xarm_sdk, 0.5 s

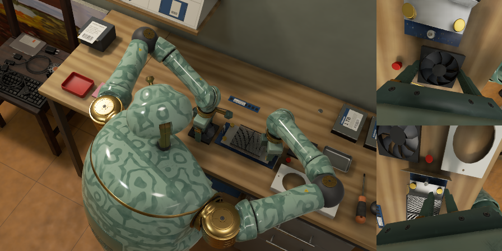R 514 -120 61, 0 0 -100, -72 -69 0, 25. L 436 135 16, -1 0 -100, -95 -32 0, 91. Base. Camera -265 -467 1419, 40 39 -83, 73 -69 2
right.set_servo_cartesian([514.0, -119.9, 61.2, -179.9, -0.1, -46.4])
right.set_gripper_position(193)
left.set_servo_cartesian([436.4, 135.5, 15.6, 179.7, 0.3, -71.5])
left.set_gripper_position(702)
base.move(0.0, 0.0, 0.0)

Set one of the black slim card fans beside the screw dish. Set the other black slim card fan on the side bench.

right.set_servo_cartesian([513.8, -119.2, 59.5, -179.9, -0.2, -47.0])
left.set_servo_cartesian([436.5, 135.5, 15.6, 179.7, 0.4, -71.5])
left.set_gripper_position(621)
base.move(0.1, 0.0, 0.0)
